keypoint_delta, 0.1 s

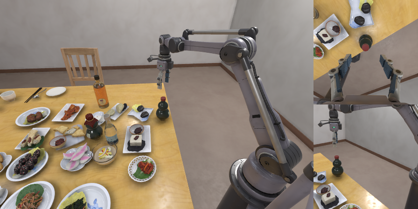R 39 416 770, -1 100 0, 49 0 87, 80. Camera 682, 0 59 81, 100 0 0

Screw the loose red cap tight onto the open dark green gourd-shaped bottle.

R500483500500500500500500500
